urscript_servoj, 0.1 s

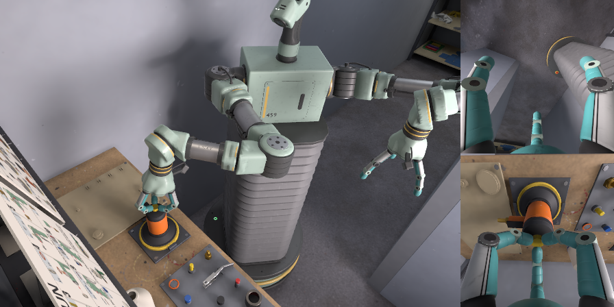R joints 91 -21 85 126 63 102 35, 376 -434 137, 10 -19 -98, 99 14 7, 16, tips 0 -16 132, 15 8 132, -14 8 132. L joints 111 51 -86 117 -114 127 -66, 404 240 261, 0 0 -100, 0 -100 0, 142, tips 0 82 147, 71 -41 147, -71 -41 147. Torso joints 372. Base. Camera 974 -329 929, -71 13 -69, 12 99 5
servoj([1.5910, -0.3628, 1.4865, 2.2021, 1.1012, 1.7803, 0.6146]) # right
rq_move(226) # right
set_thumb([0.000, -0.016, 0.132]) # right
set_index([0.015, 0.008, 0.132]) # right
set_middle([-0.014, 0.008, 0.132]) # right
servoj([1.9403, 0.8889, -1.5026, 2.0451, -1.9851, 2.2171, -1.1540]) # left
rq_move(0) # left
set_thumb([0.000, 0.082, 0.147]) # left
set_index([0.071, -0.041, 0.147]) # left
set_middle([-0.071, -0.041, 0.147]) # left
set_torso([0.372])
set_base([0.000, 0.000, 0.0000])

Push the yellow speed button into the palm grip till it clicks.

servoj([1.5791, -0.3631, 1.4898, 2.2028, 1.1135, 1.7804, 0.6155]) # right
rq_move(252) # right
set_thumb([0.000, -0.013, 0.131]) # right
set_index([0.008, 0.005, 0.128]) # right
set_middle([-0.006, 0.004, 0.126]) # right
set_base([0.000, 0.000, 0.0004])
